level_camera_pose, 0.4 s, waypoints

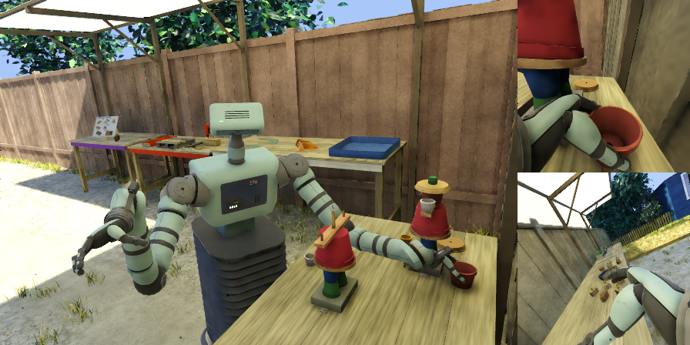R -310 317 589, 63 26 -73, -76 0 -65, 81, tips 13 -22 96, 18 100 98, 4 101 98. L 611 684 985, 72 64 -26, -34 0 -94, 71, tips 13 7 104, 18 -81 107, 3 -73 106. Base. Camera 728, -2 28 96, 100 8 0
R422579397563526427424500435081t500500500i500500500m500500500 L653671496572564474466500406071t500500500i500500500m500500500 B500500500

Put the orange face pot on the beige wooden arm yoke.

R423579397 L652667496572564473465500406055t500485503i500510500m500512498
